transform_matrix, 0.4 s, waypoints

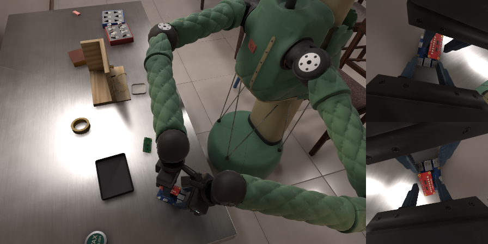R 762 426 30, 7 6 -100, 72 69 9, 44. L 737 472 21, 40 -42 -82, -72 -69 0, 49. Camera 893 754 793, -28 -56 -78, -91 41 3
right matrix: -0.692 0.719 0.067 0.762 0.722 0.690 0.060 0.426 -0.003 0.090 -0.996 0.030; gripper: 0.044
left matrix: 0.568 -0.721 0.396 0.737 -0.590 -0.692 -0.416 0.472 0.574 0.002 -0.819 0.021; gripper: 0.049

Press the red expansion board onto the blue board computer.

right matrix: -0.692 0.721 0.018 0.756 0.722 0.692 0.016 0.421 -0.001 0.024 -1.000 0.043; gripper: 0.004
left matrix: 0.571 -0.719 0.397 0.737 -0.587 -0.695 -0.415 0.472 0.574 0.004 -0.819 0.021; gripper: 0.039
